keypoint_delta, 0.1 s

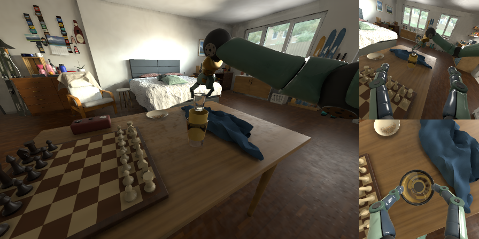R 76 108 431, -9 85 52, 99 0 16, 41, tips 0 -29 96, 0 23 97. L -189 -8 121, 67 7 74, 74 -18 -65, 83, tips 0 50 96, 0 -49 97. Camera 1071, 0 43 90, 100 0 0

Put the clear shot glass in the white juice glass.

R500524500514500503486500498t500516497i500478494 L500500500500500500500500500
